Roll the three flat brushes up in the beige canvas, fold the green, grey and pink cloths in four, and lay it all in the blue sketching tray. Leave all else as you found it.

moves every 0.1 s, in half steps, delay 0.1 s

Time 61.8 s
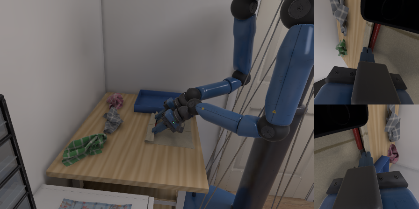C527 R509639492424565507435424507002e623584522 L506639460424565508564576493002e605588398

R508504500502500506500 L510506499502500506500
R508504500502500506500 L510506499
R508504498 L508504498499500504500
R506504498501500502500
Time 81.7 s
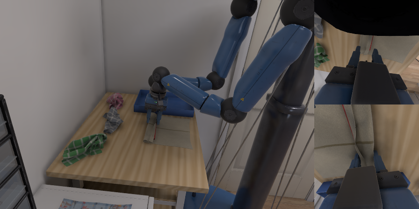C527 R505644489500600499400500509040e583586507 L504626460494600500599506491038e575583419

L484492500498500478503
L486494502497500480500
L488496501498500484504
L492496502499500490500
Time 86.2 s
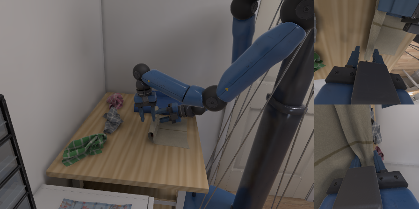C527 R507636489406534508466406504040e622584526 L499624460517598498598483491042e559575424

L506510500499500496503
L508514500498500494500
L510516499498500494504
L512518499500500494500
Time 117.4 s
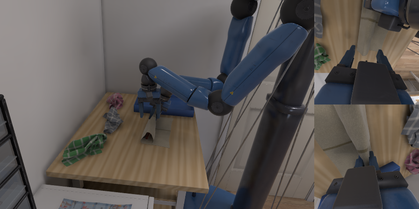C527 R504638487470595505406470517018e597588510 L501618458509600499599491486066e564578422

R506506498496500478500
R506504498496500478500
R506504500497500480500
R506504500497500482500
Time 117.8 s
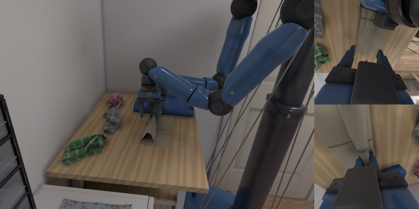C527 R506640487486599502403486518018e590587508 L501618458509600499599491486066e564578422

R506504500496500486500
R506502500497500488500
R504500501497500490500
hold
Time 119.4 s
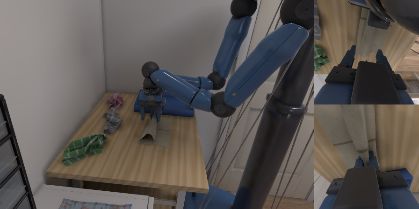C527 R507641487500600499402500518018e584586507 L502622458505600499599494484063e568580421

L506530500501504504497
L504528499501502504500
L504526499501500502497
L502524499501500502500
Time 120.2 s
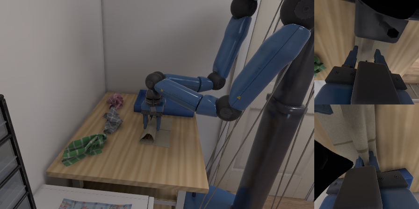C527 R507641487500600499402500518018e585586507 L503635458501600499598499482051e572582419

L502522499501500502500
L502522499
L502520499
L500516500
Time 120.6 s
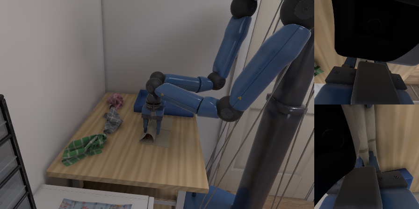C527 R507641487500600499402500518018e585586507 L504640458500600500598499482051e573582419

L500514500
L500512500
L504514499
hold
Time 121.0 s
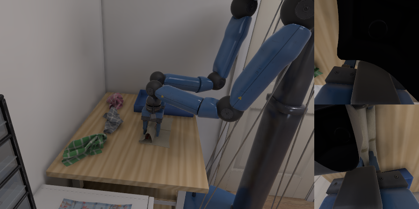C527 R507641487500600499402500518018e584586507 L503642458499600500598501482052e573582419

L505514497
hold
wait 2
L503514497499500496497
L501514498
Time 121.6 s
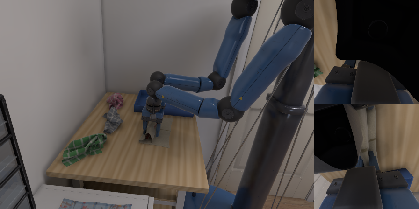C527 R507641487500600499402500518018e584586507 L503642458498600500598502482052e573583418

L499514498
L498512499
L499512498497500495497
L499514498
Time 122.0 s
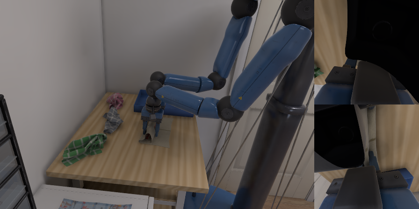C527 R507641487500600499402500518018e585586507 L503642458498600501598502482048e573582419

L501514498499500496497
hold
L505514497498500494497
hold
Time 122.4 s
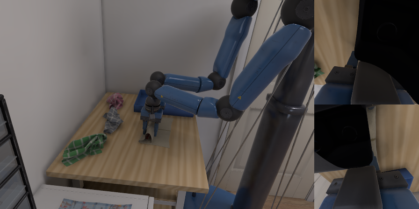C527 R507641487500600499402500518018e585586507 L502642458498600500598502482042e572582419

L505514497499500496497
hold
L507514496497500495497
hold
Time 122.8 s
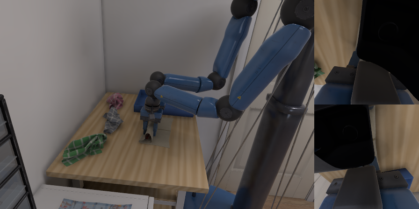C527 R507641487500600499402500518018e584586507 L502642459498600501598502482037e572582419

L507514496498500494497
hold
L507514496499500496497
L507512496
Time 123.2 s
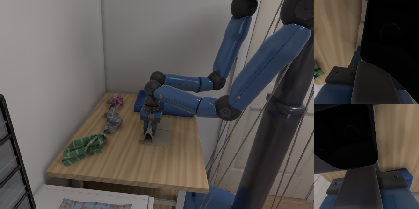C527 R507641487500600499402500518018e584586507 L501642459498600500598502482032e572582419

L507508496499500496497
L505502497498500494505
L503496497
L500492500498500499520
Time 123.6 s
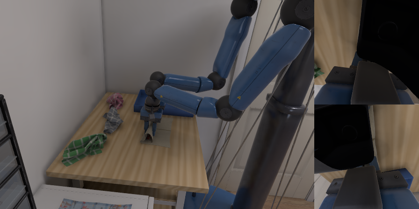C527 R507641487500600499402500518018e585586507 L502642458499600500598501482026e572582419

L498492501
L498494501500500500519
R502500501
R504500501 L498498501500500500512
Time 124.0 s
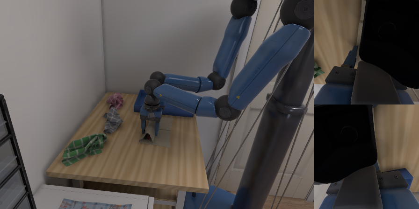C527 R507641487500600499402500518018e585586507 L502641458500600500598500482059e571582419

hold
R502500499 L498500501500500500513
R504502499
hold
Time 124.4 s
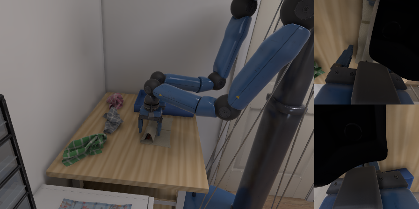C527 R508641487500600499402500518018e585587507 L501641458500600500598500482084e571582419

R504500499
hold
R502502499 L500502500
L500506500
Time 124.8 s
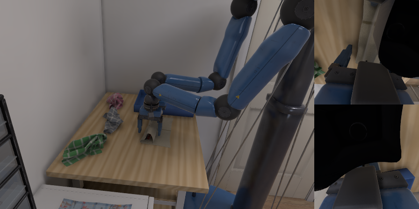C527 R508641487500600499402500518018e586587507 L501641458500600500598500482084e571582419

L500512500
L500514500
L500510500
L500508500
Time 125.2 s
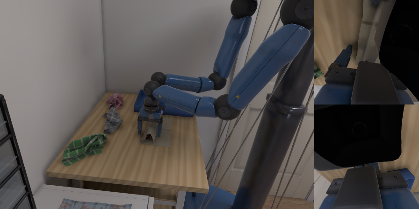C527 R508641487500600499402500518018e586587507 L501643458500600500598500482084e571581420

hold
hold
hold
hold
hold
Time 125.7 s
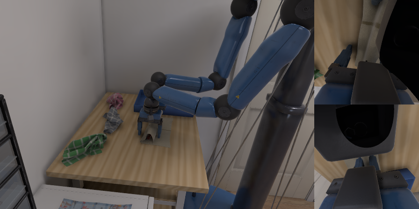C527 R508641487500600499402500518018e586587507 L501644458500600500598500482084e571581420

R500500500500500500512
R498500501
hold
hold
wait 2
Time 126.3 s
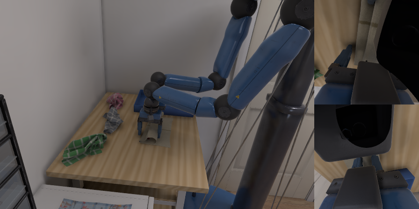C527 R508641487500600499402500518030e585587507 L501644458500600500598500482084e571581420

R500500500500500500511
R496500501
R492500502500500500512
R490500503
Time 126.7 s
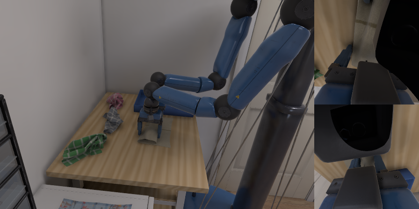C527 R508641487500600499402500518041e585587507 L501644458500600500598500482084e571582420

R490500501500500500511
R490500501
R492498502500500500512
R494498502
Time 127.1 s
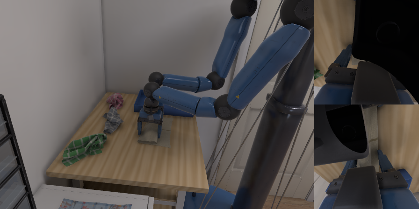C527 R506641487501600499402501518064e583586507 L501644458500600500598500482084e571581420

R496500501
hold
hold
R500504500
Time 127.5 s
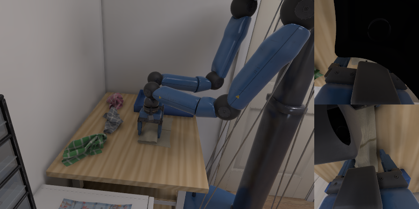C527 R505641488501600499402501518076e582586507 L501644458500600500598500482084e571581420

R500508500
R500510500
R500508500
R500508500
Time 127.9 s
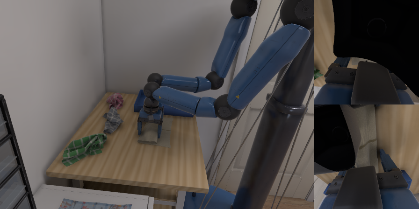C527 R505643488501600499402501518076e582586507 L501644458500600500598500482084e571581420

R500506500
hold
hold
R502500499500500500497 L500500500500500500497
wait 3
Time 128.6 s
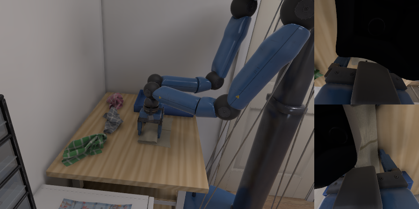C527 R505644488501600499402501518076e582586507 L501644458500600500598500482084e571581420

L500498500500500500497
hold
L500500500500500500497
hold
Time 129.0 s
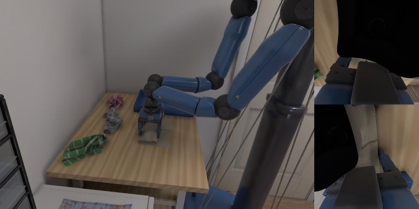C527 R505644488501600499402501518073e582586507 L501644458500600500598500482079e571581420

R502498499500500500497 L502500499500500500497
hold
R502500499500500500497 L500500500500500500497
R504500499
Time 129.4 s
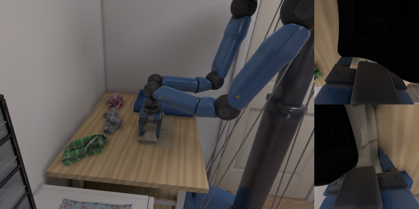C527 R505644488501600499402501518070e582586507 L501644458500600500598500482073e571582420

R504500499500500500497 L500498500500500500497
R504500499
R504500499500500500497 L502500499500500500497
R504500499
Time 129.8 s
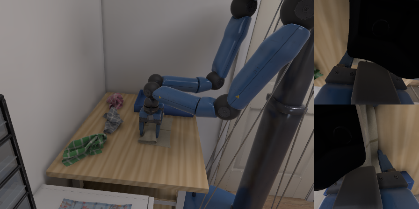C527 R506644487501600499402501518064e583586507 L501644458500600500598500482067e571581420

R504498499500500500497 L500500500500500500497
hold
R502500499500500500497 L500498500500500500497
hold
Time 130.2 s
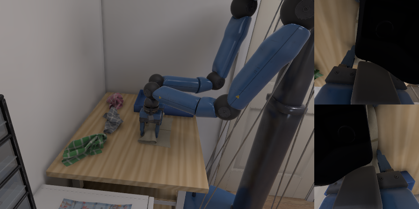C527 R506644487501600499402501518058e584586507 L501644458500600500598500482061e571581420

R502500499500500500497 L500500500500500500497
hold
R502500499500500500497 L500500500500500500497
hold
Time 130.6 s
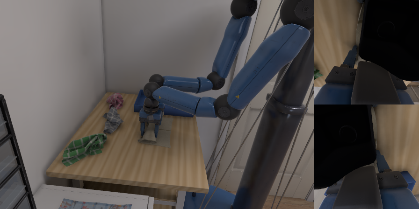C527 R507644487501600499402501518052e584586507 L501644458500600500598500482055e571581420

R500498500500500500497 L500498500500500500497
hold
R500500500500500500497 L500500500500500500497
hold
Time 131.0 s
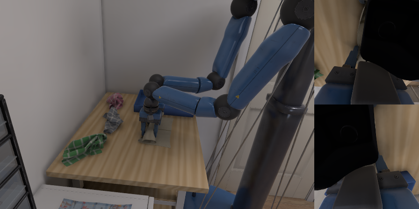C527 R507644487501600499402501518046e584586507 L501644458500600500598500482049e571581420

hold
R500498500500500500497 L502500499500500500497
hold
R500500500500500500497 L500500500500500500497
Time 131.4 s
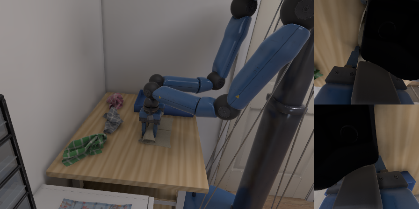C527 R507644487501600499402501518041e584586507 L501644458500600500598500482044e571581420

hold
L500500500500500500497
L500500500500500500490
hold
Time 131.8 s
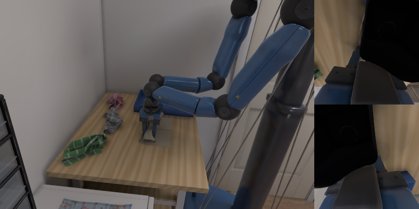C527 R507644487501600499402501518038e584586507 L501644458500600500598500482038e571581420

L502500499500500500509
R501500502500500500503
L500500500
R502500499
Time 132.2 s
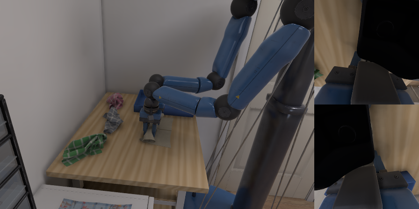C527 R507644487501600499402501518038e584586507 L501644458500600500598500482036e571582419

hold
R500500500500500500503
R500498500500500500497
hold
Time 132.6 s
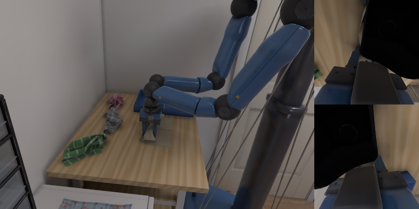C527 R507644487501600499402501518041e584586507 L501644458500600500598500482040e571582420

R500500500500500500490
hold
R500500500500500500507
hold
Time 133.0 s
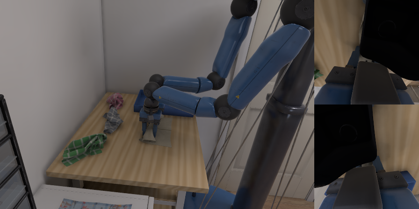C527 R507644487501600499402501518032e584586507 L501644458500600500598500482040e571581420

hold
hold
hold
hold
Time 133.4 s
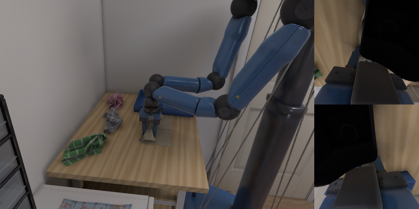C527 R507644487501600499402501518040e584586507 L501644458500600500598500482040e571581420

hold
L500494500
L502488499
L502486499
L502486501
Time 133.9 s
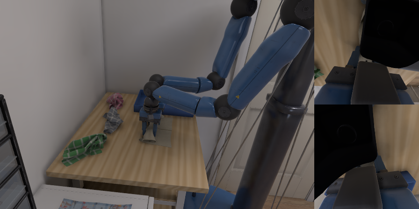C527 R507644487501600499402501518040e584586507 L501643458500600500598500482040e571582419

L502486501
L502490499
hold
L500498500
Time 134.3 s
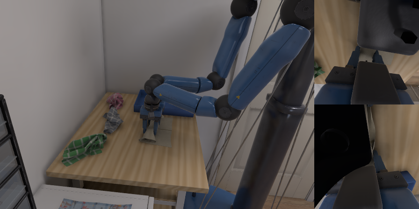C527 R507644487501600499402501518040e584586507 L502640458500600500598500482040e571582419

L500498500500500500490
L500498500500500500490
L500498500500500500490
hold
L500500500500500500503
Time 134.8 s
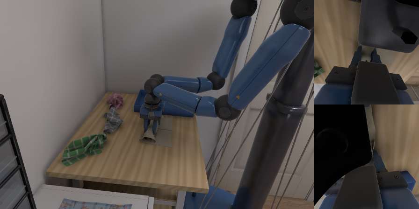C527 R507644487501600499402501518040e584586507 L502640458500600500598500482030e571582419

hold
hold
L500500500500500500495
hold
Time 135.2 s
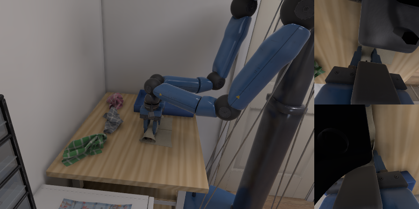C527 R507644487501600499402501518040e584586507 L502640458500600500598500482033e571582419

L500498500500500500490
L500498500500500500490
L500500500500500500504
hold
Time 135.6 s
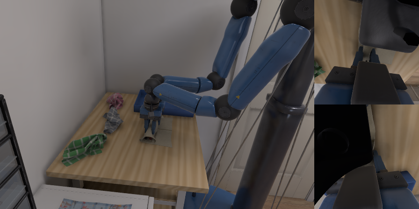C527 R507644487501600499402501518040e584586507 L502640458500600500598500482023e571582419

hold
L502498499500500500496
hold
L500500500
hold
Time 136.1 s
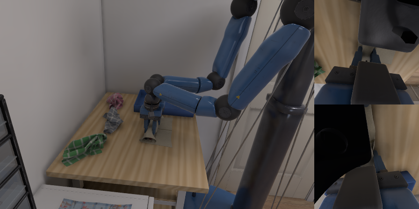C527 R507644487501600499402501518040e584586507 L502640458500600500598500482027e571582419

hold
hold
L500500500500500500490
L500500500500500500490
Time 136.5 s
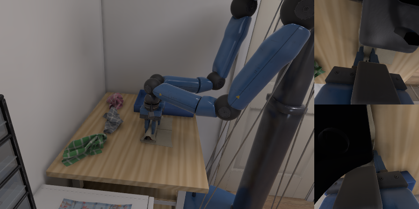C527 R507644487501600499402501518040e584586507 L502640458500600500598500482020e571582419

L502502499500500500497
hold
hold
L500502500500500500495
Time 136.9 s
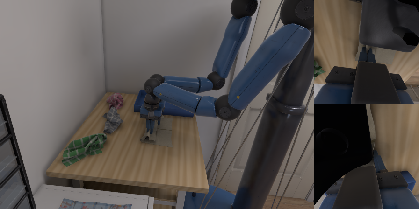C527 R507644487501600499402501518040e584586507 L502640458500600500598500482006e571582419

hold
hold
hold
hold
